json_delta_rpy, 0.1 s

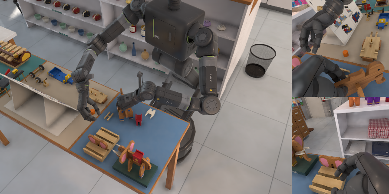R 579 -6 121, -18 69 -71, 97 24 0, 22, tips 15 28 125, 24 65 126, 6 65 125, -10 41 66, -21 39 60. L 416 30 98, -19 -33 -92, -82 57 -3, 3, tips 16 -38 124, 25 -56 125, 7 -56 125, -10 -43 56, -22 -42 51. Base. Camera 994 720 1149, -49 -45 -74, -67 74 0

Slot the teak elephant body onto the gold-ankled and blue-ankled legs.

{"right": {"position": {"x": 17.1, "y": 13.5, "z": 2.0}, "rotation": {"roll": 0.0, "pitch": 0.0, "yaw": -0.3}}, "left": {"position": {"x": 0.1, "y": 0.3, "z": -0.2}, "grip": 0.00}}
